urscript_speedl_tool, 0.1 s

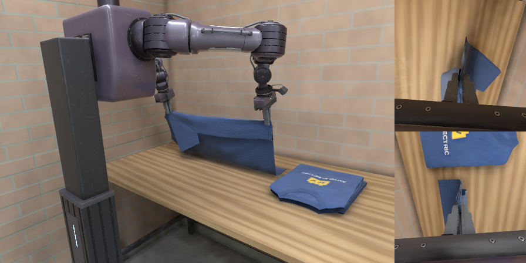R 290 248 1131, 16 97 18, -64 24 -73, 4. L -176 247 1538, 16 97 19, 64 -24 73, 7. Base. Camera 522, -1 24 97, 100 5 0

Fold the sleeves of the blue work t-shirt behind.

speedl(in_tool([0.002, 0.003, -0.001, 0.00, 0.00, 0.00]), a=5) # right
rq_move(253) # right
speedl(in_tool([0.002, -0.010, -0.001, 0.00, 0.00, 0.00]), a=5) # left
rq_move(237) # left
set_base([0.000, 0.000, 0.00])
